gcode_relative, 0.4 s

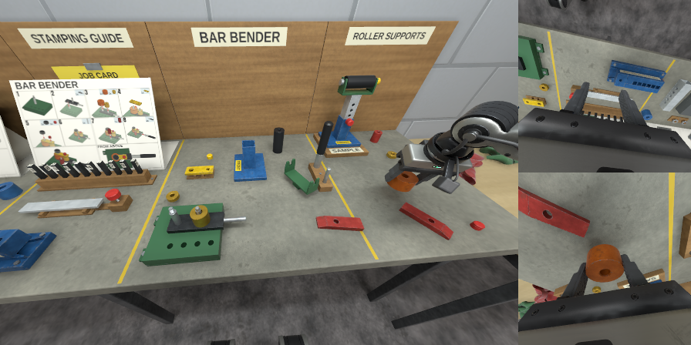R 444 -418 79, 34 -10 -94, 26 97 -1, 58. L 284 471 197, 17 0 -99, 0 100 0, 54. Base. Head -3 42. Camera 124 -5 410, 74 -4 -67, -5 -100 0

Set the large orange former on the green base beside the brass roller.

T1 G91 G1 X-12.4 Y95.8 Z14.0 A0.0 B0.1 C13.0 S47.7
T2 G91 G1 X-0.7 Y1.4 Z0.0
